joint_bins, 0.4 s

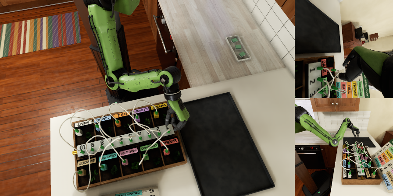R joints 25 34 105 -97 -7, 531 -447 1150, -15 -54 -83, 98 -19 -6, 15, tips 14 26 124, 15 68 125, 7 44 74, -10 40 66. Torso joints 874. Base. Camera 563 -703 1934, -21 38 -90, 90 44 -2

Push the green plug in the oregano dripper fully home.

111 158 110 152 155 40 128 128 128 128 128 128 128 128 128 128 128 128 128 128 128 128
